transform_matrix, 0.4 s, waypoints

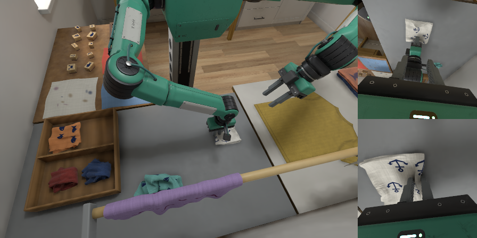R 523 -3 14, 0 5 -100, -3 -100 -5, 16. L 536 143 251, -5 -47 -88, 100 -8 -1, 43. Base. Camera 826 -283 719, -50 15 -85, 24 97 3
right matrix: 0.999 -0.032 0.003 0.523 -0.032 -0.998 0.045 -0.003 0.001 -0.045 -0.999 0.014; gripper: 0.016
left matrix: 0.070 0.996 -0.047 0.536 0.879 -0.084 -0.469 0.143 -0.471 -0.008 -0.882 0.251; gripper: 0.043
base: 0.000 0.000 0.000

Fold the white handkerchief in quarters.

right matrix: 1.000 -0.024 0.001 0.523 -0.024 -0.999 0.044 0.002 0.000 -0.044 -0.999 0.013; gripper: 0.008
